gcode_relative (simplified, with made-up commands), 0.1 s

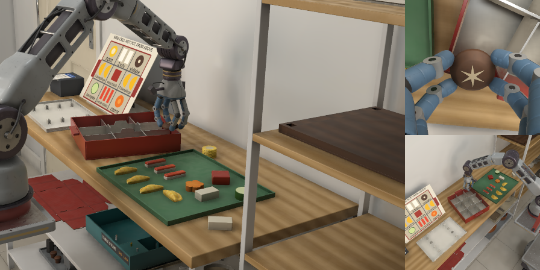R 930 216 86, 0 0 -100, -15 99 0, 39, tips 18 -27 146, 18 28 146, -18 27 146, -18 -27 146. Base. Camera -50 -1326 657, 55 77 -31, 82 -57 4

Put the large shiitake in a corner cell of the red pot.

G91 G1 X1.4 Y16.6 Z0.0 A0.2 B-0.3 C7.7 S24.1
